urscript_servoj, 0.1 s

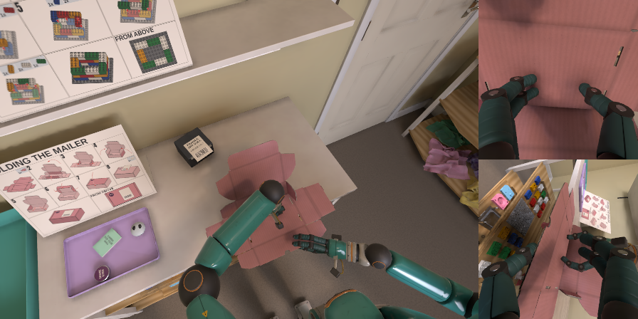R joints -2 31 -28 127 46 -32 -26, 346 -43 32, 57 75 -34, 20 27 94, 63, tips 0 -40 145, 12 40 146, -12 40 147. L joints 79 27 -69 80 72 -86 -23, 483 17 19, 0 -1 -100, 0 100 -1, 64, tips 0 42 146, 12 -41 147, -12 -39 147. Torso joints 473. Base. Camera 285 199 891, 45 -19 -87, -41 -91 -1
servoj([-0.0303, 0.5494, -0.4833, 2.2244, 0.7980, -0.5632, -0.4541]) # right
rq_move(127) # right
set_thumb([0.000, -0.040, 0.145]) # right
set_index([0.012, 0.040, 0.146]) # right
set_middle([-0.012, 0.040, 0.147]) # right
servoj([1.3704, 0.4713, -1.1960, 1.3922, 1.2578, -1.5052, -0.4090]) # left
rq_move(125) # left
set_thumb([0.000, 0.042, 0.146]) # left
set_index([0.012, -0.041, 0.147]) # left
set_middle([-0.012, -0.039, 0.147]) # left
set_torso([0.473])
set_base([0.000, 0.000, 0.0000])

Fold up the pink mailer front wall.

servoj([0.0188, 0.5128, -0.4268, 2.2747, 0.7802, -0.6804, -0.3948]) # right
set_thumb([0.000, -0.041, 0.145]) # right
set_middle([-0.012, 0.040, 0.146]) # right
servoj([1.3624, 0.4673, -1.2075, 1.3850, 1.2438, -1.4950, -0.4081]) # left
rq_move(132) # left
set_thumb([0.000, 0.039, 0.146]) # left
set_index([0.012, -0.040, 0.148]) # left
set_middle([-0.012, -0.038, 0.147]) # left
set_torso([0.472])
set_base([0.000, 0.000, -0.0006])
